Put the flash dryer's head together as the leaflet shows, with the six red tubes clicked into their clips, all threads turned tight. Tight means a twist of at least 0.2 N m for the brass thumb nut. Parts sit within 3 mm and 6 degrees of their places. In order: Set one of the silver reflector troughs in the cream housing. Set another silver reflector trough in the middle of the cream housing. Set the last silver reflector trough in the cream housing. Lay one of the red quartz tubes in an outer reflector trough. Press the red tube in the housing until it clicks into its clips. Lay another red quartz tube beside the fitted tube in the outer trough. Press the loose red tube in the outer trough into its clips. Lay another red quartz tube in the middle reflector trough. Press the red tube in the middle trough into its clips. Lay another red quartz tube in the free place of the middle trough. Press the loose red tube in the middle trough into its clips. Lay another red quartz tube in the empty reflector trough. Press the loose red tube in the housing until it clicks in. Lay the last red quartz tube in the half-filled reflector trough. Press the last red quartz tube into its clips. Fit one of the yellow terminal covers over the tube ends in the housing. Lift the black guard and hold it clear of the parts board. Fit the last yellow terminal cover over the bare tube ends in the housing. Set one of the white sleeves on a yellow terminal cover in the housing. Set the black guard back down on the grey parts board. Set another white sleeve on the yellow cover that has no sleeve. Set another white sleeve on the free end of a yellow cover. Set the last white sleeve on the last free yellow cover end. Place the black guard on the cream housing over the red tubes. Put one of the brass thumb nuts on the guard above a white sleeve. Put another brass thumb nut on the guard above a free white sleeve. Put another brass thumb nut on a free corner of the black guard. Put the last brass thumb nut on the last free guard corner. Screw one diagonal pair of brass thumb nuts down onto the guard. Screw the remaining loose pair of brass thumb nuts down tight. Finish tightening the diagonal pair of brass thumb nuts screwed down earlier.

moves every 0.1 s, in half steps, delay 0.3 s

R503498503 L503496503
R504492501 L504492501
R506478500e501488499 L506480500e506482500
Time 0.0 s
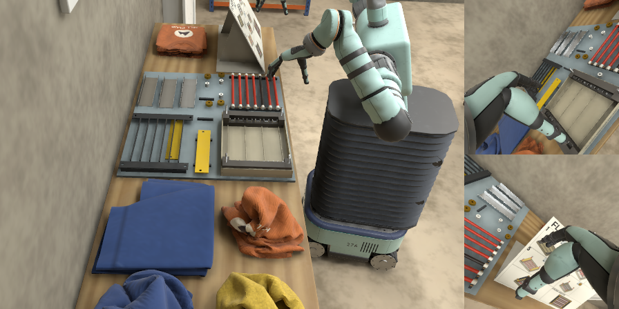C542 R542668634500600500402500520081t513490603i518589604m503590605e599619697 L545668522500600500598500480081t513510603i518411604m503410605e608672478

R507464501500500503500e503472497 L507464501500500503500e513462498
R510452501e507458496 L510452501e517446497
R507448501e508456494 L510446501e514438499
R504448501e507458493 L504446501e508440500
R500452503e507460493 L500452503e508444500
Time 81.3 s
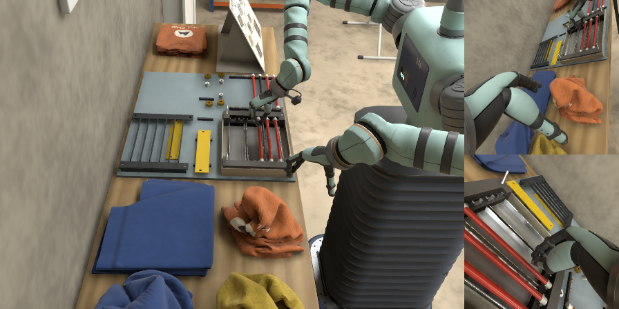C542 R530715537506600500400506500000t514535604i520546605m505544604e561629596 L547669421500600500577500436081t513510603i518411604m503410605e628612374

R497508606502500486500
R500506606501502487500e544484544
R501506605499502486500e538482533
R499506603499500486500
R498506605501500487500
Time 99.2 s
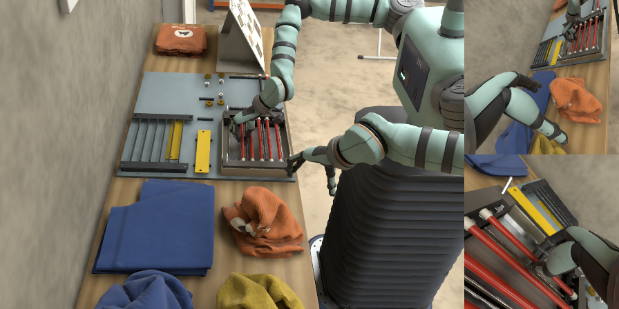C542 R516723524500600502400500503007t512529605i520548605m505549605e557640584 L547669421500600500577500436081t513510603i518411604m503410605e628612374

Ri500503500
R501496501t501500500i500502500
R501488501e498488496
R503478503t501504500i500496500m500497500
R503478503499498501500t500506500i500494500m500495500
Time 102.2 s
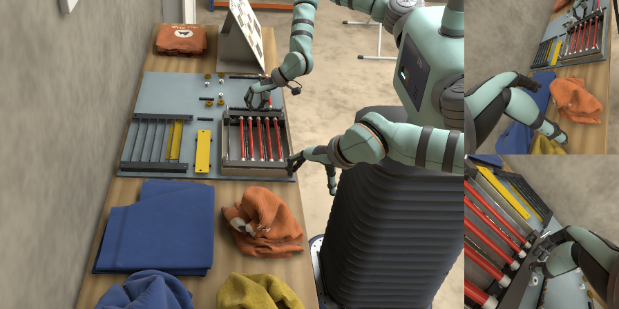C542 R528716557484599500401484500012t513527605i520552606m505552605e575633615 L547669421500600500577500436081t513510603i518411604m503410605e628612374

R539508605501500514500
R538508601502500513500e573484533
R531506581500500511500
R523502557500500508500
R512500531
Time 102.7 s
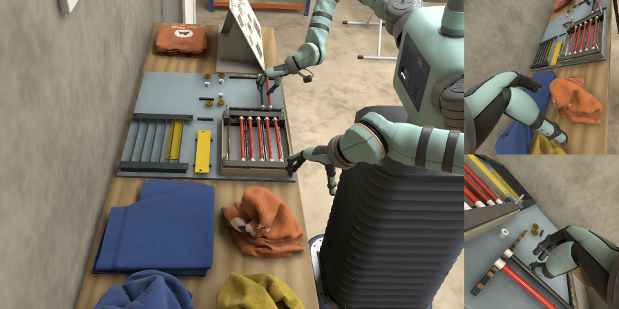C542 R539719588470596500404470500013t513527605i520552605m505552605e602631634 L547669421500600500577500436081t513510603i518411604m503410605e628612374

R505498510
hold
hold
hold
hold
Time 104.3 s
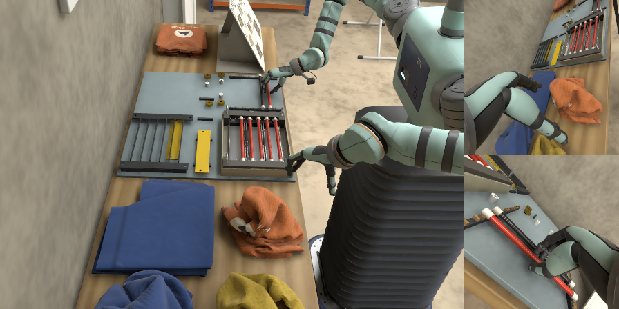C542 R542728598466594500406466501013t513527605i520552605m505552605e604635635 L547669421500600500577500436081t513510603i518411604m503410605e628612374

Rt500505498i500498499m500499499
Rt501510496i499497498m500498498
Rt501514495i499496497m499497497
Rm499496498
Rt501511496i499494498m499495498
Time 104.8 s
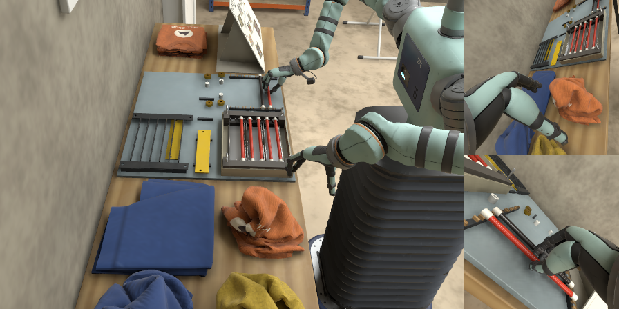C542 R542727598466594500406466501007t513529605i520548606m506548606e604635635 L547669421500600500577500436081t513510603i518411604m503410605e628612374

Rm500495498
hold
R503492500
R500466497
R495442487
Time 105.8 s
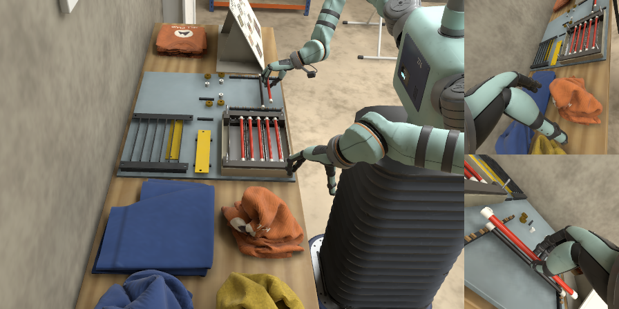C542 R540719594467594500406467501005t513531604i520549605m506549605e605630635 L547669421500600500577500436081t513510603i518411604m503410605e628612374

R458492407500500489500e413508441
R460492408500500489500e416500435
R460492408498500487500e424500432
R458492407498500487500e429500426
R458490407500498489500e436498422
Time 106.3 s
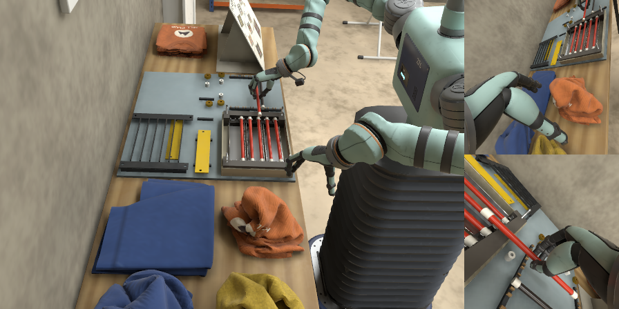C542 R529716569479598501402479501005t513531604i520549605m506549605e583632623 L547669421500600500577500436081t513510603i518411604m503410605e628612374

R458492407501498487500e442498416
R460492408499500486500e449500414
R460492408498500487500e456500412
R462496415498500490500e463504414
R474510440500500494500
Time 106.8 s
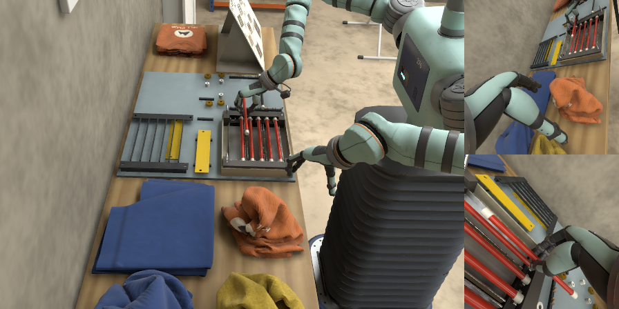C542 R516715541492600501400492500005t513531604i520549605m506549605e562632597 L547669421500600500577500436081t513510603i518411604m503410605e628612374

R486522468500500497500
R495516490
hold
R503496503
hold
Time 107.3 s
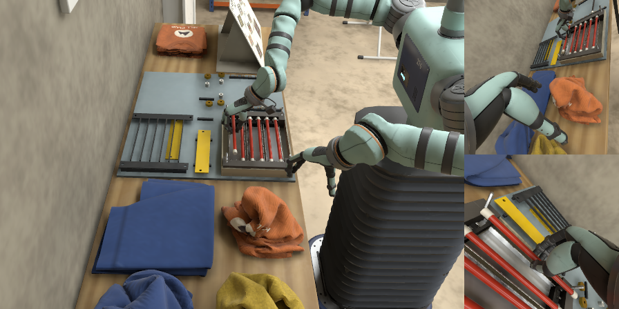C542 R509717524500600501400500501005t513531604i520549605m506549605e556634583 L547669421500600500577500436081t513510603i518411604m503410605e628612374

R501498501
R503510500
R503522500503502500500
R503524503t502510497i498494498
R503518503500502500500
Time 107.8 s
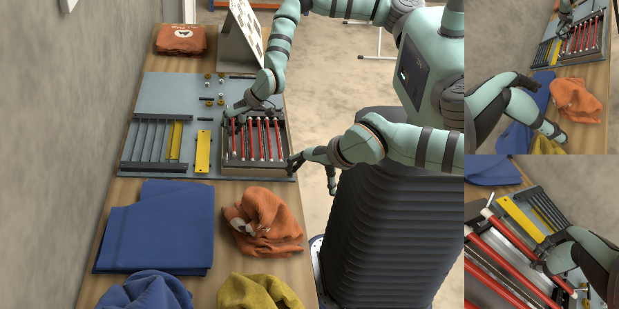C542 R509718524500600500400500501005t513531604i520549605m506549605e556635583 L547669421500600500577500436081t513510603i518411604m503410605e628612374

R501508501
hold
hold
Rt502508498i500496499m500496499
Rt501503499i500499499m500499499
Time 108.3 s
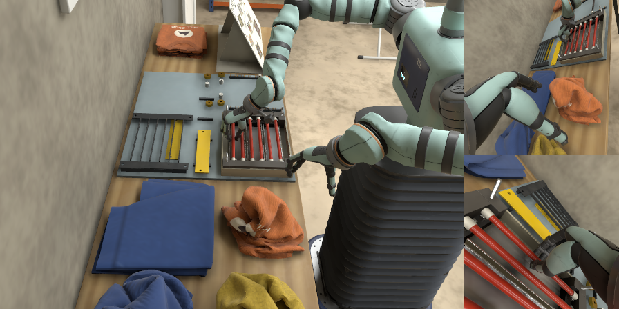C542 R509724523500600501400500502006t513531604i519549605m505549605e556639581 L547669421500600500577500436081t513510603i518411604m503410605e628612374

Rt500499500i500501500m500501500
Rt500499500
Rt500498500i500502500m500502500
Ri500502500m500502500
Rm500502500
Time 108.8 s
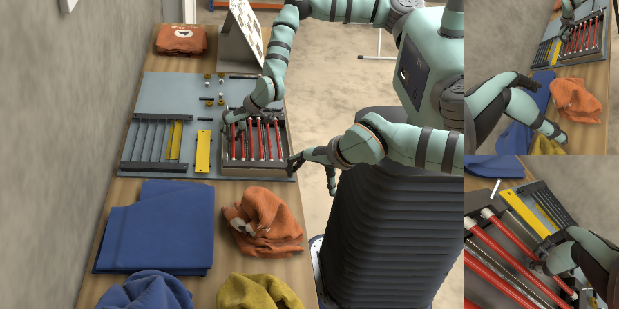C542 R509724523500600501400500502007t513530605i520549605m506550605e556639581 L547669421500600500577500436081t513510603i518411604m503410605e628612374

Rt500498500m500501500
R503494503
R503486503
R503478500t500504500i500497500m500498500
R503478500499498499500t500506500i500495500m500496500
R501480501497496500500t500506500i500495500m500496500
Rt500506500i500495500m500495500
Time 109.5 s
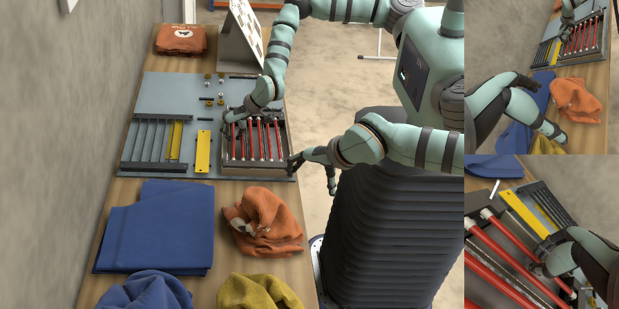C542 R509723524500600501400500502013t513526605i520552605m506552605e556638582 L547669421500600500577500436081t513510603i518411604m503410605e628612374

Rt500506500i500495500m500495500
R503504503i500495500m500495501
R501508501t500502499m500497500
R501510501t501510496i499494498m499496498
R503512503t501516495i498492497m499494497
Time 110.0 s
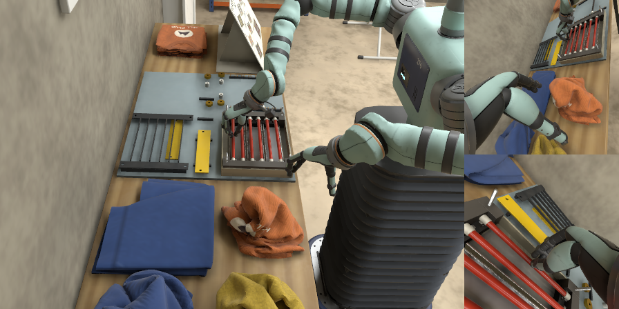C542 R509719523500600500400500500000t513534605i520545606m506546605e556636583 L547669421500600500577500436081t513510603i518411604m503410605e628612374

R504514501t501509498i499496499m499497499
R504518504m500497499
R504522504
R504524504
hold
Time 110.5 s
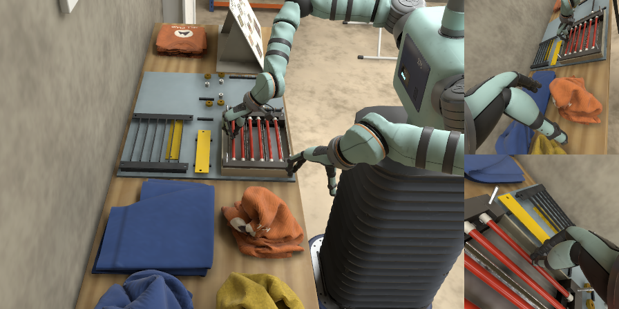C542 R509721523499600500400499500000t512537605i520542606m505544605e556638582 L547669421500600500577500436081t513510603i518411604m503410605e628612374

hold
R504498498e498492496
R504478490e497478492
R504470460e493480469
R508472436t501503498i499499499m500498499
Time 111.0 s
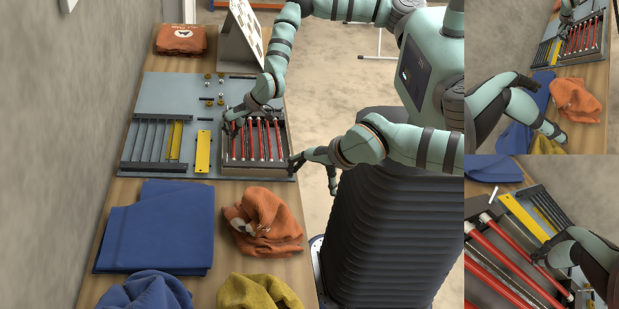C542 R509721523499600500400499500000t512537605i520541605m505544605e556638582 L547669421500600500577500436081t513510603i518411604m503410605e628612374

R508480439
R507488457t501505498i499498499
R503494479t501508497i499497499m499497499
Rt502511496i499497498m499496498
Rt502511496m499496498
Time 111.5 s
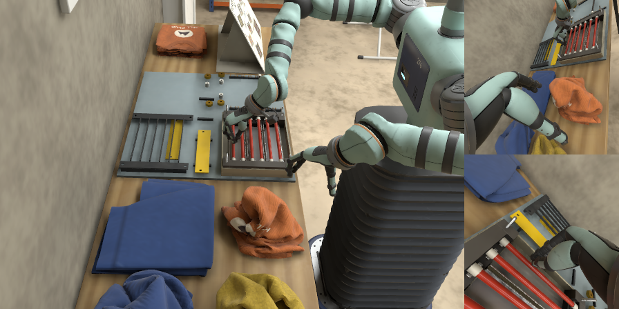C542 R510716511500600500400500500000t512536605i519541605m506544605e554635574 L547669421500600500577500436081t513510603i518411604m503410605e629612374

R503496503t502506498i500499499m500498499
Rt502504499i501500500m500499500
hold
Rt501504499i500501500m500499500
Rt501503499i500501500
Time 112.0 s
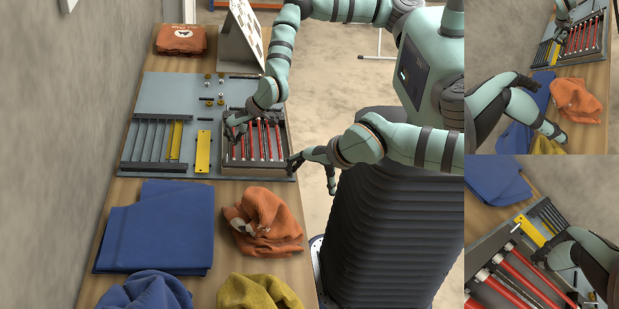C542 R510716509500600500400500500000t511536604i519540605m505543605e554635572 L547669421500600500577500436081t513510603i518411604m503410605e628612374

B501499500
B506493500
B515482500
B524470500
B531462500
B535458500
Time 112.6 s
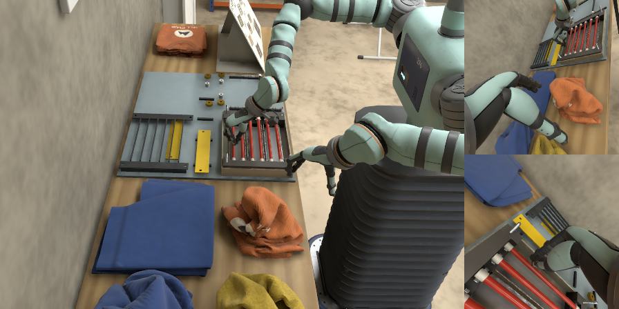C542 R509715510500600500400500500000t512535605i520540605m505543605e553635573 L547669421500600500577500436081t513510603i518411604m503410605e627612375

B536458500
B532462500
R508492491 B525469500
B516479500
Rt500504498 B507492500
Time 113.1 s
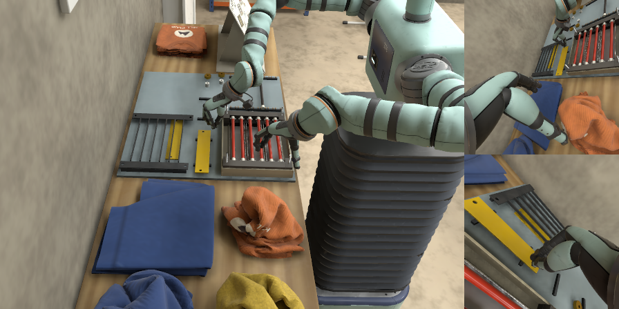C542 R491716532500600500400500500000t512535605i520540605m505543605e537635593 L528669444500600499576499436081t513510603i518411604m503410605e610612395

hold
hold
Rt501505499m500498499
hold
hold
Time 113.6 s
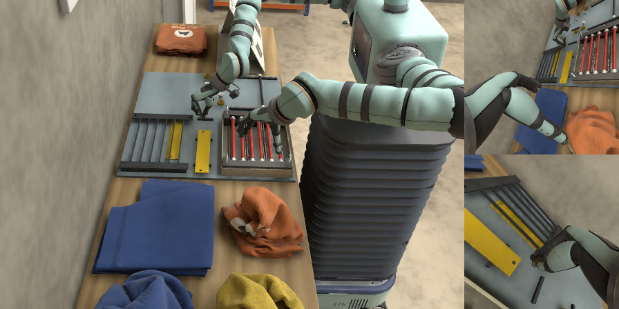C542 R484716540500600500400500500000t511535604i520540605m505543605e529635602 L522669452500600500577500436081t513510603i518411604m503410605e604611404

Rt501504498m500499499
Ri501501500
hold
hold
Ri501502501
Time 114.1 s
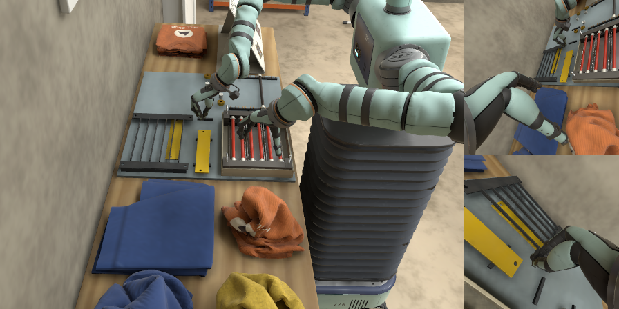C542 R484716540500600500400500500000t512536604i520540605m505543605e529635602 L521669452500600500577500436081t513510603i518411604m503410605e603612404

Rt500499500i501508502m500496497
Rt499485503i501522504m499490487
Rt499472503i498535502m499489473
Rt498464500i495537499m500495465
Rt501471498i493529496m501502474
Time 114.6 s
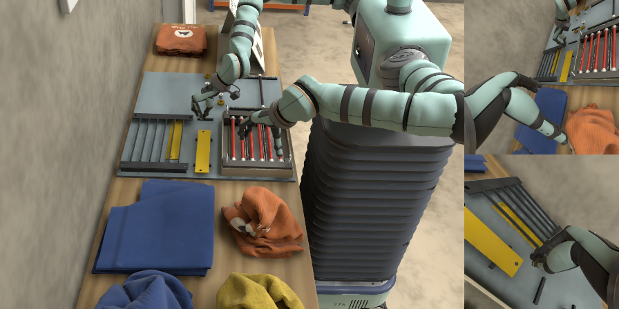C542 R484716539500600500400500500000t512535604i521542606m505543604e529635602 L522669451500600500577500436081t513510603i518411604m503410605e603612404

Rt502478496i495518496
Ri496509497
Rm500501497
hold
R501498499t500506501i499498501m500501498
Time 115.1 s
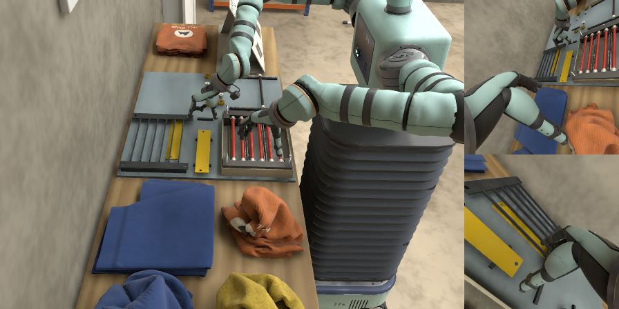C542 R484716539500600500400500500052t512496605i515585605m505535566e529635602 L522669451500600500577500436081t513510603i518411604m503410605e603612404

R504502481t500510498i499492501
R506506462t500514494i500489497
R505510453t500513487i500488492
R504510452t500509490i500489489
R505510450500502500500t500506500i500492498m500500499
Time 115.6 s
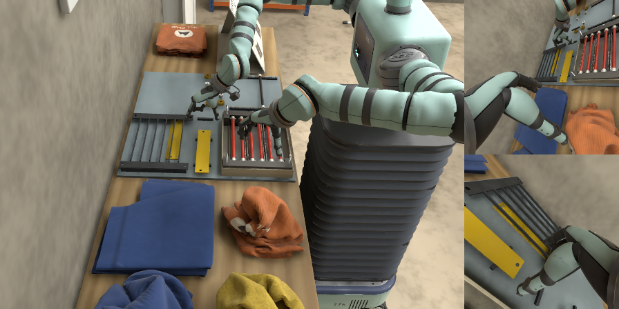C542 R484716538500600500400500500053t513495604i513586605m505536562e529636600 L522669451500600500577500436081t513510603i518411604m503410605e603612404

R507510452t500500499i500501499m501500500
R505510453t500501497i500499498m501500500
R504510452t501509495i501490496m500500499
R504508455t502518495i503480494m500500497e509514449
R504506463t500497499i500502497m499500501
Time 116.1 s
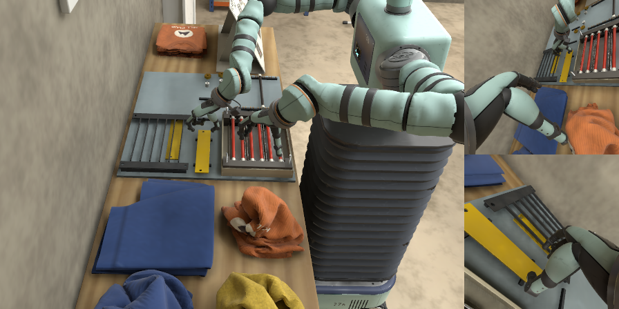C542 R485720522501600501400501501032t512509595i513571597m505537562e529642585 L522669451500600500577500436081t513510603i518411604m503410605e603612404

R503502479
Rm500500502
hold
hold
hold
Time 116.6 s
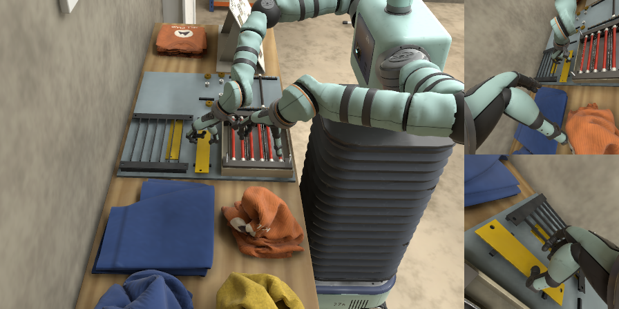C542 R486723513501600501400501501025t513513591i514565592m505536562e531645576 L522669451500600500577500436081t513510603i518411604m503410605e603612404

hold
hold
R502496504
hold
hold
hold
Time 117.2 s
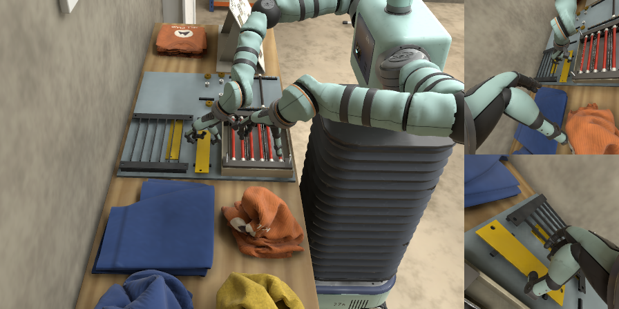C542 R486723513500600500400500501032t513509591i513570592m505537562e531645576 L522669451500600500577500436081t513510603i518411604m503410605e603612404

R503516500
R503536500503500500500
R503538503
R503528503
R503514503
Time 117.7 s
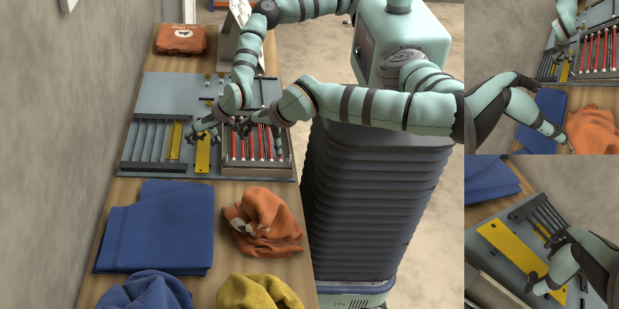C542 R486725513500600501400500501032t513509591i513570592m505537562e531646576 L522669451500600500577500436081t513510603i518411604m503410605e603612404

hold
hold
R501496501t500503499i500498499
Rt500505499i500495499
hold
Rt501505500i501495500
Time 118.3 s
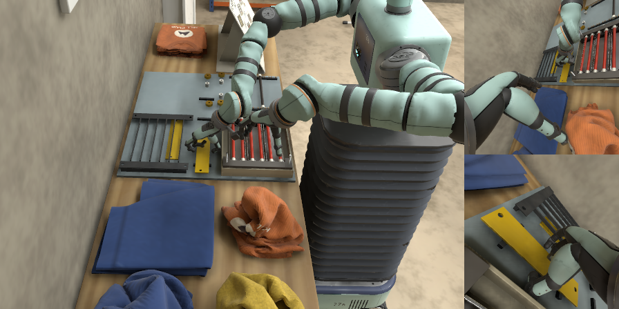C542 R486731513501600502400501501032t513509591i513570592m505537562e533651574 L522669451500600500577500436081t513510603i518411604m503410605e603612404

Rt501504500i501495500
hold
Rt500500499i500499500
Rt500502499i500497499m500500498
Rt500505499i500495498m500500497
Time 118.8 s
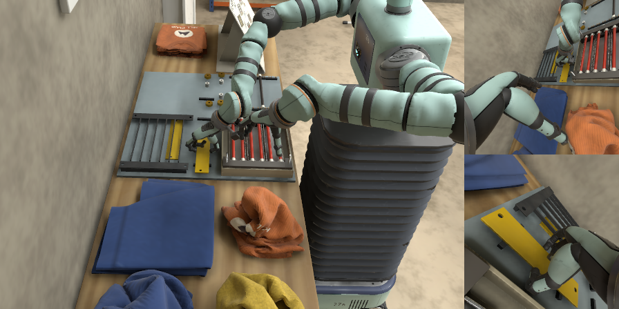C542 R486731513501600502400501501024t513514590i514563591m505537562e533651574 L522669451500600500577500436081t513510603i518411604m503410605e603612404

hold
Rt500506500i501494499m500500497
hold
Rt501506499i501494499m500500497
R503496503
R503488503
R501478501m500500497
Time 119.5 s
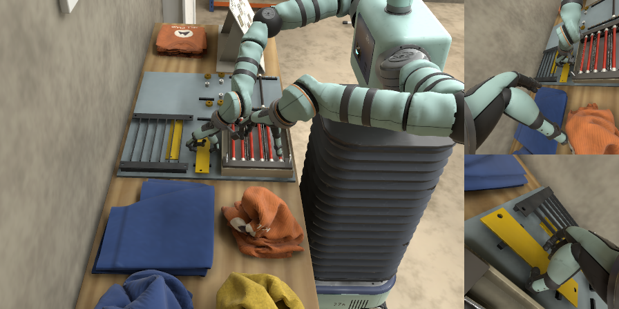C542 R486731513501600502400500501022t513515591i514563591m505537558e533651574 L522669451500600500577500436081t513510603i518411604m503410605e603612404

R503470500
R504462501
R507438501
R511418497500498500500m500501499e490442510
R520432494500484500500
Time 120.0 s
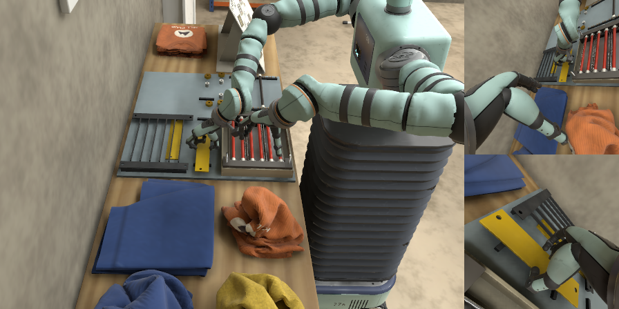C542 R486727513501600502400501501022t514515591i514562591m505537555e532649575 L522669451500600500577500436081t513510603i518411604m503410605e603612404

R529460489500470500500
R531478488500464500500
R528488491499462499500
R531494490499462499500
R536494487499462499500
